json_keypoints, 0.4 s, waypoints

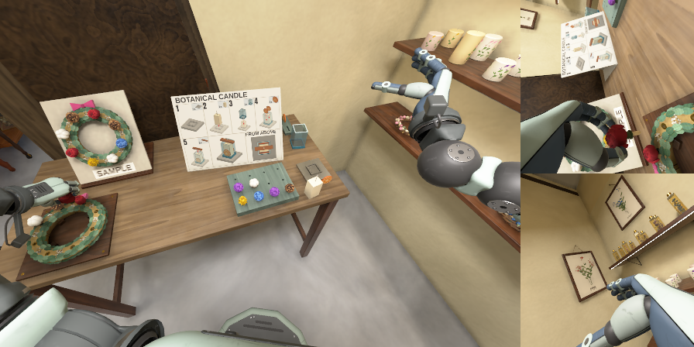R 553 -205 498, 80 60 0, 55 -74 39, 81, tips 13 -10 103, 18 89 104, 3 90 105, -11 90 102. L 381 601 179, 29 48 -83, -86 51 -1, 29, tips 13 -18 104, 20 -60 105, 5 -59 105, -8 -36 48. Base. Camera 129 10 674, 63 7 -77, 11 -99 0
{"right": {"points": [456.7, -276.8, 497.6, 525.5, -167.9, 478.6, 580.7, -242.5, 517.4], "thumb": [12.5, -10.3, 103.3], "index": [17.8, 89.0, 104.3], "middle": [3.3, 89.6, 105.3], "ring": [-10.6, 89.9, 102.2]}, "left": {"points": [346.2, 544.1, 278.1, 360.2, 613.8, 178.4, 402.0, 588.8, 178.7], "thumb": [12.7, -18.2, 104.3], "index": [19.6, -59.5, 105.2], "middle": [5.4, -59.5, 105.3], "ring": [-8.5, -35.6, 47.7]}, "base": [0.0, 0.0, 0.000]}

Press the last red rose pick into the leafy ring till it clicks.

{"right": {"points": [457.3, -276.2, 497.6, 526.1, -167.4, 478.8, 581.3, -242.0, 517.6]}, "left": {"points": [260.8, 668.7, 224.3, 272.8, 736.3, 124.4, 303.7, 722.9, 124.8], "thumb": [13.9, -35.3, 100.3], "index": [18.6, -50.5, 103.2], "middle": [5.2, -51.3, 102.9], "ring": [-8.4, -34.8, 48.3]}}
